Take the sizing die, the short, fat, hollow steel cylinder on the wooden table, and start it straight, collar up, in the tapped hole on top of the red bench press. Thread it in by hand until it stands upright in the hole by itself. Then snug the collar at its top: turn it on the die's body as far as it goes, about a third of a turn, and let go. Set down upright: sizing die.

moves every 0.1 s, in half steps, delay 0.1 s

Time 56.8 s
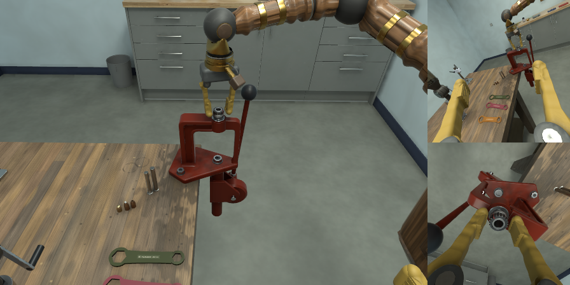C539 R503608412500600500406500467036e582542425 L532564280462507592591519536100e596543166

R506498500500366500500
R506498500500368500500
R506498500502372501500
R506498500502406501500
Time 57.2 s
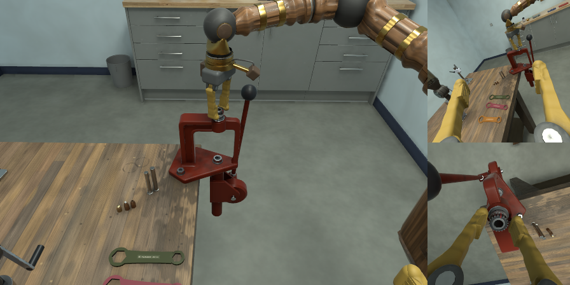C539 R503608412500600500456500410036e582544426 L532564280462507592591519536100e596543166

R506496500500448500500
R506498500
hold
hold
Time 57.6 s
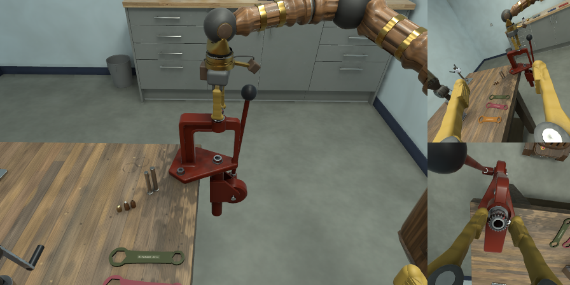C539 R503608412500600500487500401036e582545426 L532564280462507592591519536100e596543166

hold
R506498500502500501464
hold
hold
hold
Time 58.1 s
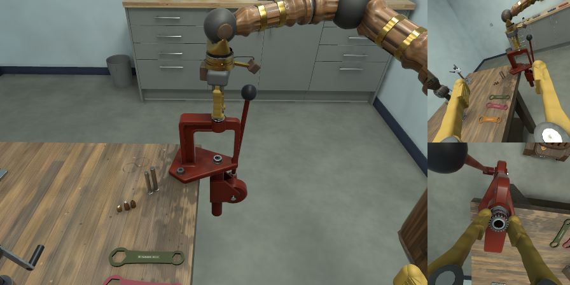C539 R503608412500600500487500401025e582544426 L532564280462507592591519536100e596543166

R506496500500520500500
R506496500500560500500
R506498500500600500500
R506498500500622500500
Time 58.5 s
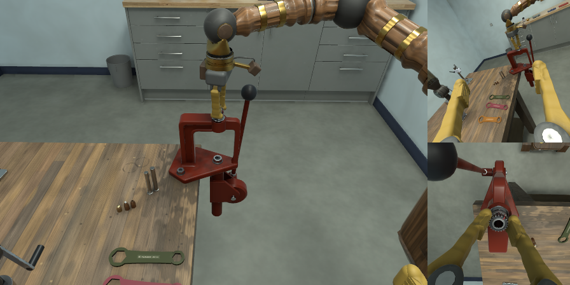C539 R503608412500600500468500405025e582544426 L532564280462507592591519536100e596543166

R506498500498630499500
R506498500498634499500
R506498500500634500500
R506498500500634500500
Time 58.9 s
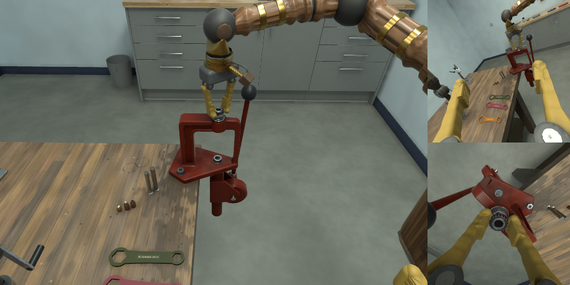C539 R503608412500600500412500453025e582543425 L532564280462507592591519536100e596543166

R508498501500634500500
R508498501500634500500
R508496501500634500500e464484469
R508496501500634500500
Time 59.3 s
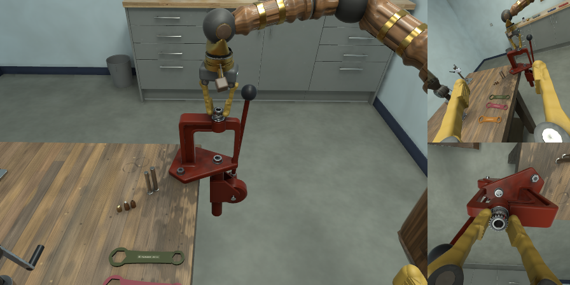C539 R503608412500600500404500529025e582541425 L531564280462507592591519536100e596543166

R508496501500636500500
R508496501502636501500
R508496501502634501500
R508496501502634501500
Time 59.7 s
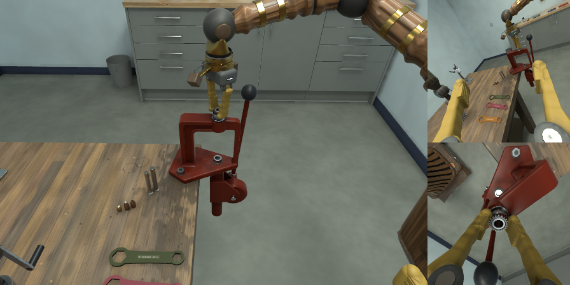C539 R503608412500600500453500588025e581537423 L532564280462507592591519536100e596543166

R508496501500634500500
R508496501500634500500
R508496501500634500500
R508496501500634500500
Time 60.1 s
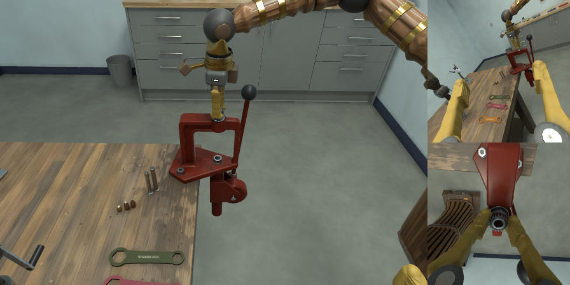C539 R503608413500600500529500596025e581534422 L532564280462507592591519536100e596543166

R508496501500634500500
R509496499500634500500
R509496499501634498500
R509496499501634498500
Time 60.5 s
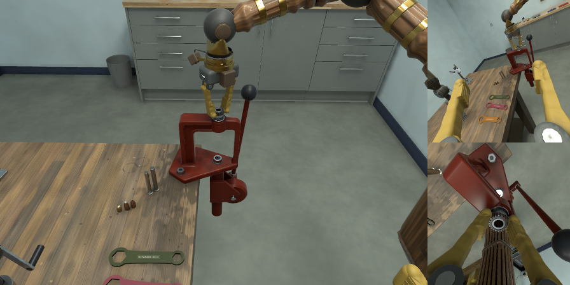C539 R503608413500600500588501547025e581531419 L532564280462507592591519536100e596543166

R509496499501634498500
R507496498500634500500e452486454
R507496498500634500500
R507496498503634499500
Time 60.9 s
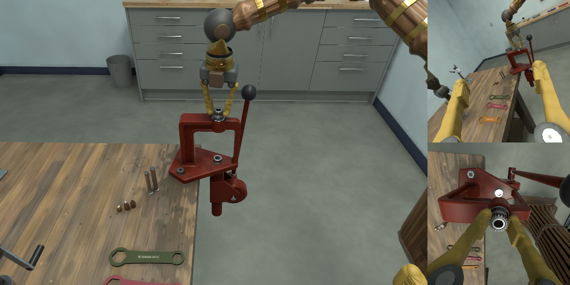C539 R503608413500600499596500471025e580527416 L532564280462507592591519536100e596543166

R507496498503614499500
R506496500501574498500
hold
hold
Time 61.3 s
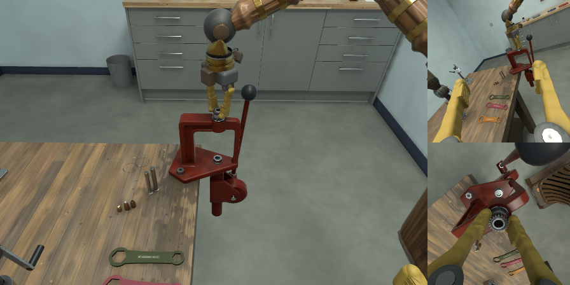C539 R503608413500600500563500422025e578522412 L532564280462507592591519536100e596543166

hold
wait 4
R507494498
hold
hold
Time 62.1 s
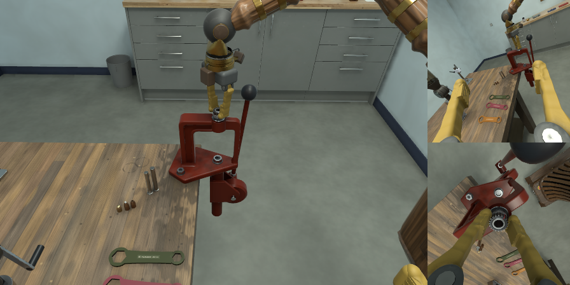C539 R503608413500600500561500421025e578522411 L532564280462507592591519536100e596543166

hold
R506494500500500500511
hold
R506496500
hold
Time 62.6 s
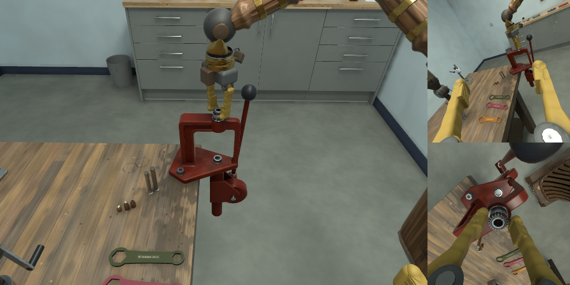C539 R503608412500600500561500421036e578522411 L532564280462507592591519536100e596543166

R506498502502482501500
R506498500502440501500
R506496500502400501500
R508498503500378500500
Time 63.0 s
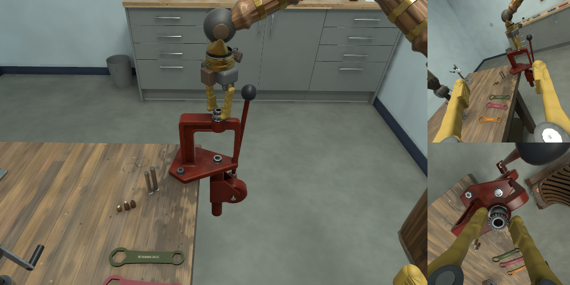C539 R503608412500600500570500429036e578523412 L532564280462507592591519536100e596543166

R508498503500370500500
R506498502500368500500
R506496500500368500500
R506498502500368500500
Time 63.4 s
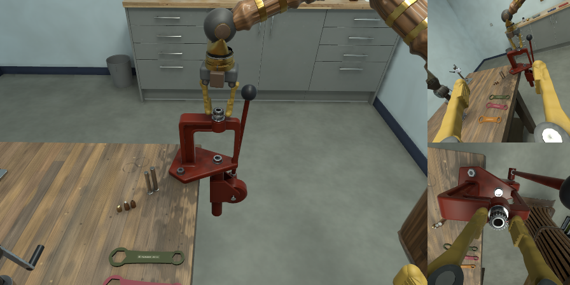C539 R503608412500600500600500494036e580527417 L532564280462507592591519536100e596543166

R506498502500366500500
R508498503500366500500
R508496501502366501500
R508496501502366501500
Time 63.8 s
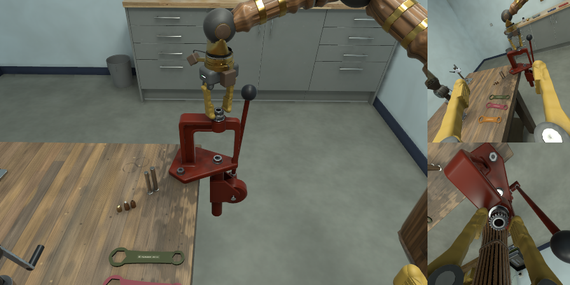C539 R503608412500600500575500567036e581532420 L532564280462507592591519536100e596543166

R506498500500366500500
R506498502500368500500
R506498502500368500500
R506498502500368500500
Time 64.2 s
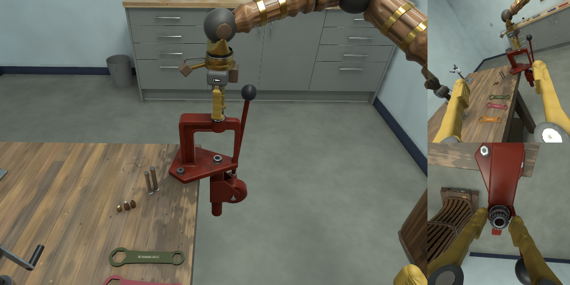C539 R503608412500600500506500600036e581535422 L532564280462507592591519536100e596543166

R506498500500366500500
R506498500500366500500
R506498500500366500500
R508498501500366500500
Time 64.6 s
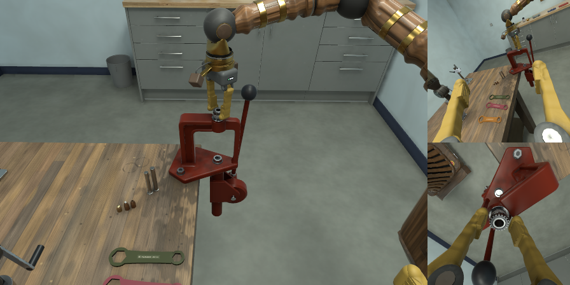C539 R503608412500600500434500575036e582539424 L532564280462507592591519536100e596543166

R508498503502366501500
R506498502502366501500
R506498500501366498500
R506498500501368498500
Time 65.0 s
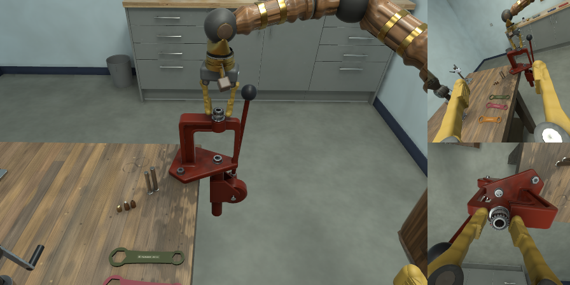C539 R503608412499600500400499506036e582541425 L532564280462507592591519536100e596543166

R506498500500368500500
R506498502500366500500
R506498502500366500500
R506498500500366500500
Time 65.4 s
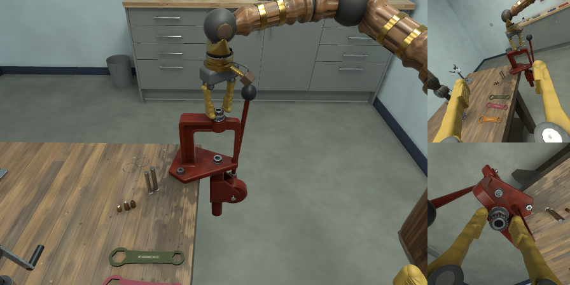C539 R503608412500600500425500434036e582543426 L532564280462507592591519536100e596543166

R506498500500386500500
R506496500500428500500
R506498500500466500500
hold
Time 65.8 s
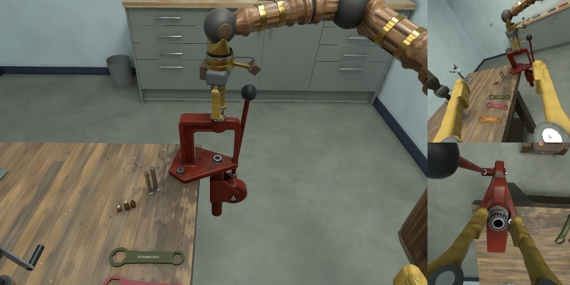C539 R503608412500600500482500402036e582544426 L532564280462507592591519536100e596543166

hold
hold
R506498502502500501464
hold
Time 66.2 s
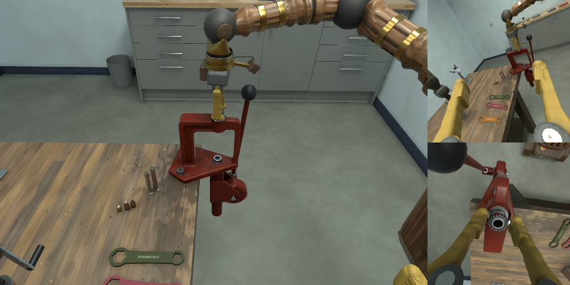C539 R503608412500600500487500401036e582545426 L532564280462507592591519536100e596543166

hold
R506496500
R506496500500506500500
R506496500500540500500
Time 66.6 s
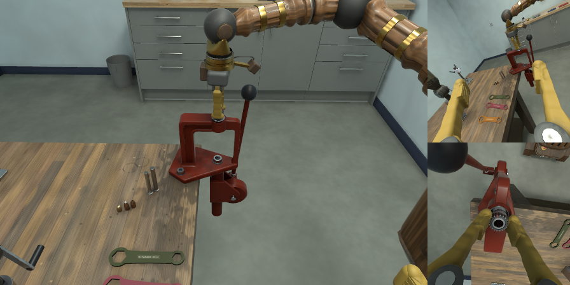C539 R503608412500600500487500401025e582545426 L532564280462507592591519536100e596543166

R506496500500582500500
R506496500500616500500
R506496500500630500500
R506496500500634500500
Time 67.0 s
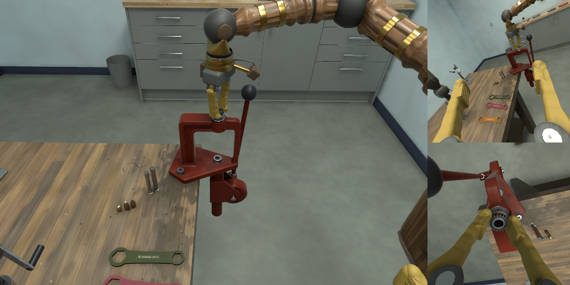C539 R503608412500600500443500417025e582544426 L532564280462507592591519536100e596543166

R506496500500634500500
R506496500500636500500
R506496500500636500500
R508496501500636500500
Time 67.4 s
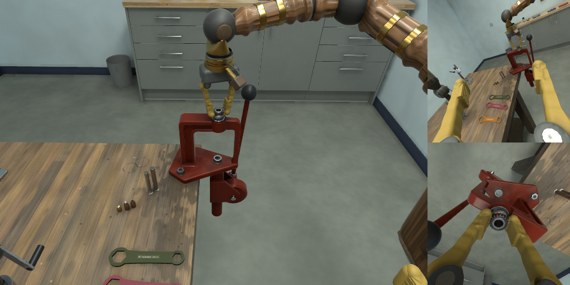C539 R503608412500600500402500482025e582542425 L532564280462507592591519536100e596543166

R508496501500634500500
R508496501500634500500
R508496501500636500500
R508496501500636500500e462484468
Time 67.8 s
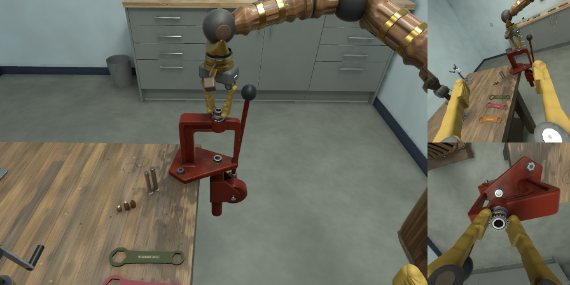C539 R503608412500600500418500557025e582540424 L532564280462507592591519536100e596543166

R508496501500636500500
R508496501502636501500
R508496501502636501500
R508496501502636501500
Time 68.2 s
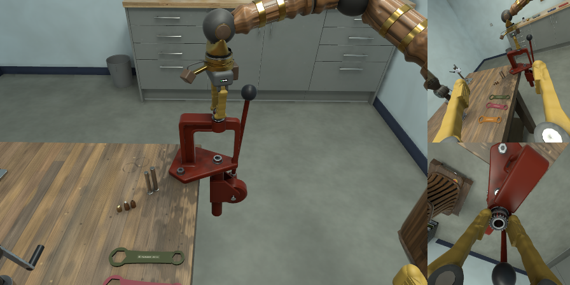C539 R503608412500600500483500599025e581536423 L532564280462507592591519536100e596543166

R508496501502634501500
R508496501502634501500
R509496499500636500500
R509496499500636500500
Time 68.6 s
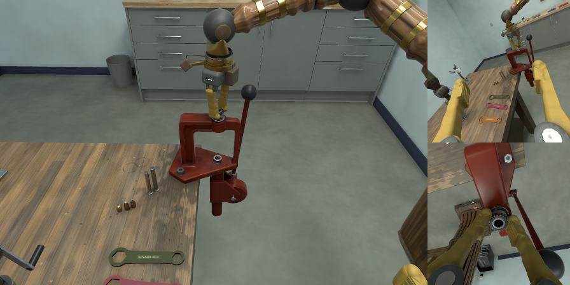C539 R503608413500600500558500581025e581533421 L532564280462507592591519536100e596543166

R509496499500636500500
R509496499500634500500
R509496499500632500500
R509496499500620500500e455488457
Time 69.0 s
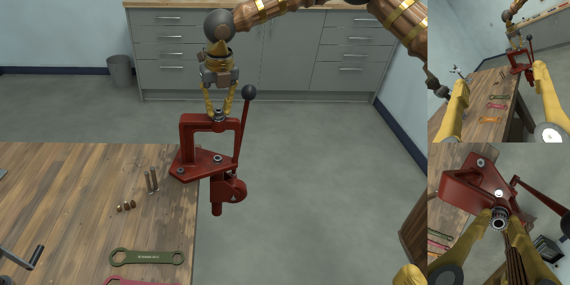C539 R503608413500600500599500516025e580530419 L532564280462507592591519536100e596543166

R507496498500604500500
R507496498501582498500
R507496498501562498500
R507496498501540498500
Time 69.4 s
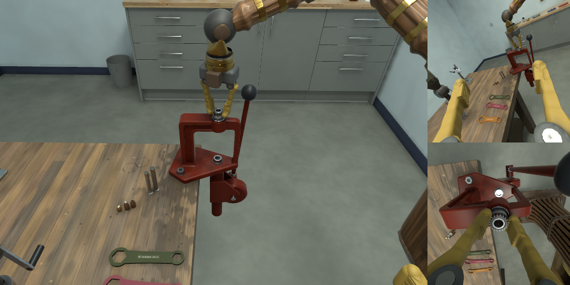C539 R503608413500600500591500459025e579526415 L532564280462507592591519536100e596543166

hold
hold
hold
hold
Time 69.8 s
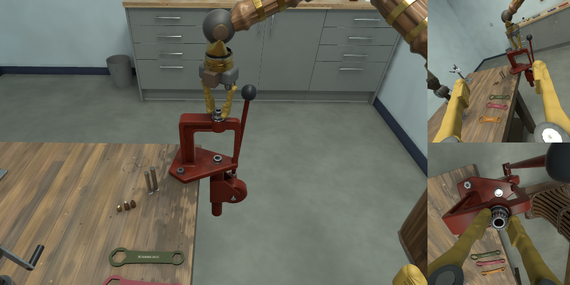C539 R503608412500600500586500448025e579525414 L532564280462507592591519536100e596543166

R508496501502502501511
hold
hold
hold
R506496502500496500500
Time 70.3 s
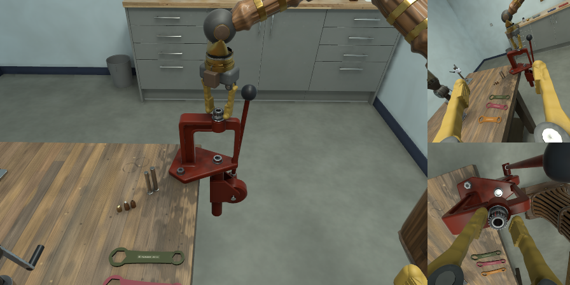C539 R503608412500600500585500448036e579524414 L532564280462507592591519536100e596543166

R506496502500462500500
R508496503500418500500
R508498503500384500500
R508498503500370500500
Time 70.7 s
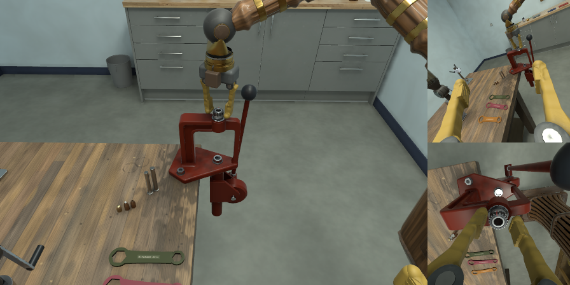C539 R503608412500600500594500465036e579526415 L532564280462507592591519536100e596543166

R506498502500366500500
R506498500500366500500
R506498500500364500500
R508498503503368499500
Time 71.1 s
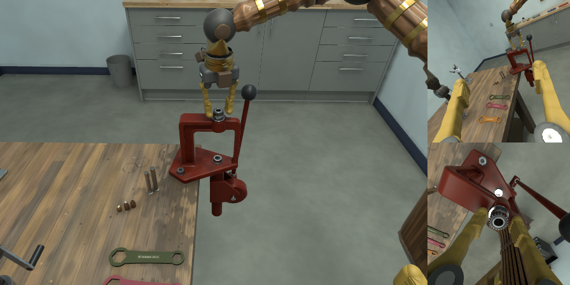C539 R503608412500600500591500541036e580530419 L532564280462507592591519536100e596543166

R508498503511396493500
R508498503521432488500
R508498501529458484500
R508498501531472483500
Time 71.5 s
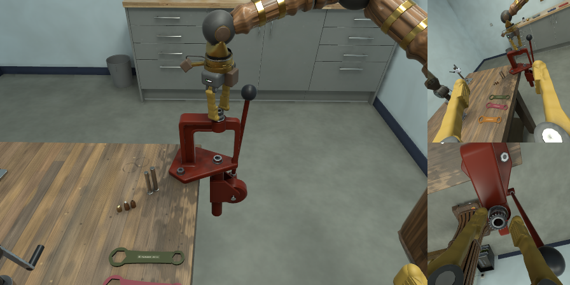C539 R503608413502600505549494587036e579532419 L532564280462507592591519536100e596543166

R508498503525482488500
hold
hold
hold
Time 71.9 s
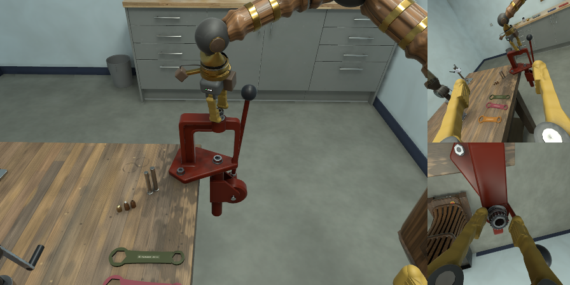C539 R504608413508598521536478591036e575530414 L532564280462507592591519536100e596543166

R506498500500500500500
hold
hold
R506500500
R506500500500500500464
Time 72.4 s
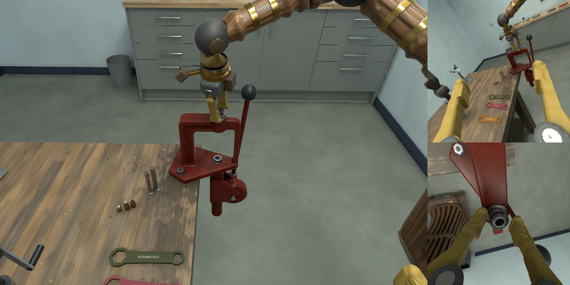C539 R504608413508597521535478591036e575529414 L532564280462507592591519536100e596543166

hold
hold
hold
R502498505
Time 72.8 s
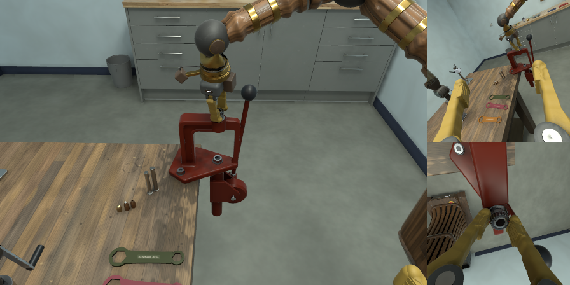C539 R504609412508597521535478591027e575530414 L532564280462507592591519536100e596543166

R494496506
R489496509502494501500
R487496508502480501500
R485498507503466503500
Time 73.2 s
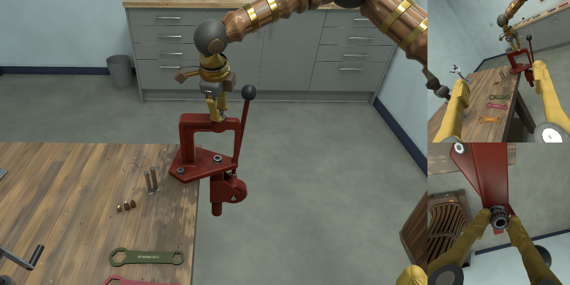C539 R503609412509598520534478592027e574530413 L532564280462507592591519536100e596543166

R487498506503458503500
R490498503501456503500
R491498501501456503500
R494498500501462503500
